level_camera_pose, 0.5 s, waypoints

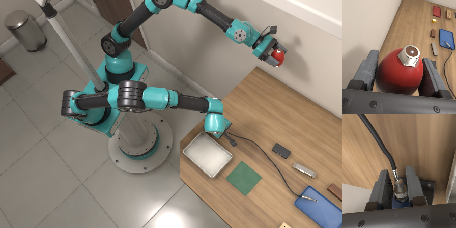R 44 1335 612, 24 93 29, -67 37 -64, 24. L 295 1068 810, 75 35 -56, -60 1 -80, 60. Camera 1396, -14 87 47, 99 16 0
R511834403524593529433537436024 L574767453575535444440501420060

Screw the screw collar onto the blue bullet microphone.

R511834403558555561460584462024 L574767453575535444440501420050
